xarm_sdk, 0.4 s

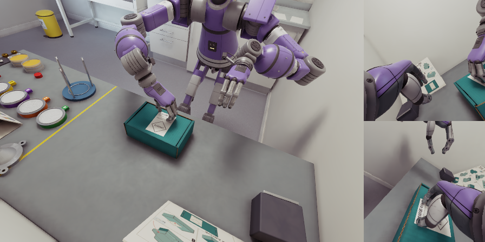R 587 8 893, -4 2 -100, 7 100 2, 41, tips 15 18 124, 21 74 125, 4 74 125, -13 75 121. L 545 206 1007, 57 0 -82, -82 -1 -57, 30, tips 15 -24 124, 21 -69 126, 4 -69 125, -13 -70 121. Base. Camera 1008 247 1378, -63 -25 -74, -44 89 8
right.set_servo_cartesian([586.9, 7.7, 893.2, 178.8, -2.5, 175.8])
right.set_gripper_position(362)
right.move_thumb(14.5, 18.1, 124.4)
right.move_index(20.9, 73.8, 125.1)
right.move_middle(3.8, 74.3, 125.5)
right.move_ring(-12.7, 75.0, 121.3)
left.set_servo_cartesian([545.3, 206.1, 1006.6, -145.5, -0.1, -89.5])
left.set_gripper_position(267)
left.move_thumb(14.9, -24.0, 124.3)
left.move_index(20.7, -69.1, 125.5)
left.move_middle(3.9, -69.4, 125.2)
left.move_ring(-12.5, -69.8, 121.4)
base.move(0.0, 0.0, 0.0)

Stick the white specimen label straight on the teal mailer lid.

right.set_servo_cartesian([578.2, -50.1, 947.4, 177.2, -1.3, 164.8])
right.set_gripper_position(427)
right.move_thumb(14.7, 14.8, 124.7)
right.move_index(20.9, 78.5, 125.5)
right.move_middle(3.8, 78.3, 125.5)
right.move_ring(-12.8, 79.8, 121.3)
left.set_servo_cartesian([545.2, 205.7, 1007.3, -145.4, -0.1, -89.5])
left.set_gripper_position(268)
left.move_thumb(15.4, -24.9, 124.8)
left.move_middle(3.9, -69.4, 125.1)
left.move_ring(-12.5, -70.3, 121.3)
